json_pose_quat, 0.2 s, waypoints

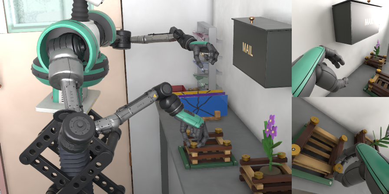R 450 -184 85, 1 1 -100, 100 -1 1, 17, tips 16 31 124, 24 62 126, 6 63 125, -10 42 57, -22 41 52. L 519 170 291, 11 -70 -71, -85 30 -43, 32, tips 15 -23 124, 24 -71 125, 6 -70 125, -10 -40 66, -21 -39 59. Base. Camera 402 -1432 641, -8 95 -29, 100 8 -4
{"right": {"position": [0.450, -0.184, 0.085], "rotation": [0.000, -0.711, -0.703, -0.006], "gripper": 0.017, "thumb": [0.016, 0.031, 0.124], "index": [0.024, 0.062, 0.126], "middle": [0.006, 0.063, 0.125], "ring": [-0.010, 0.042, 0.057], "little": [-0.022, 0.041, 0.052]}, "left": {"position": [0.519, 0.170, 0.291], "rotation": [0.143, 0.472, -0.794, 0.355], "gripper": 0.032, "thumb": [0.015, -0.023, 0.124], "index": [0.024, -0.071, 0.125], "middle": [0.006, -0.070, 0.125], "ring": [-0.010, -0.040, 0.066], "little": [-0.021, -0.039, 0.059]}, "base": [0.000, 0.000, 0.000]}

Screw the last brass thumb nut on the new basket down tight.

{"right": {"position": [0.449, -0.185, 0.086], "rotation": [-0.001, -0.774, -0.633, 0.001], "gripper": 0.002, "thumb": [0.018, 0.048, 0.119], "index": [0.023, 0.052, 0.123], "middle": [0.006, 0.055, 0.122], "ring": [-0.010, 0.042, 0.056], "little": [-0.021, 0.041, 0.051]}, "left": {"index": [0.024, -0.070, 0.125]}}
